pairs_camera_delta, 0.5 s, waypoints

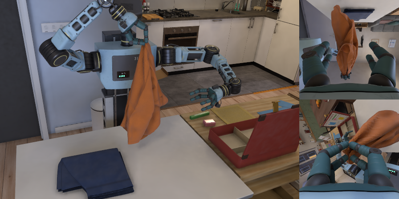R -21 -245 1109, 67 66 34, -74 59 33, 0, tips 19 -8 128, 19 7 127, -19 8 128, -19 -8 128. L 242 8 1345, -91 36 -20, 36 45 -82, 92, tips 19 54 131, 19 -54 131, -19 -54 131, -19 54 131. Base. Camera 1677, 4 -88 -47

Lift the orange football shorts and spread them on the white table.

R: position x=+5 y=+8 z=-16 rotation rx=-0.4 ry=+4.2 rz=+2.3 thumb thumb_x=+0 thumb_y=+22 thumb_z=-13 index index_x=+0 index_y=-31 index_z=-22 middle middle_x=+0 middle_y=-31 middle_z=-22 ring ring_x=+0 ring_y=+31 ring_z=-23 | L: position x=-25 y=-19 z=-25 rotation rx=-1.3 ry=-1.0 rz=-1.6 grip=-14 thumb thumb_x=+0 thumb_y=-4 thumb_z=-1 index index_x=+0 index_y=+4 index_z=-1 middle middle_x=+0 middle_y=+4 middle_z=-1 ring ring_x=+0 ring_y=-3 ring_z=-1 | base forward=+0 left=+0 turn_left=+0.0
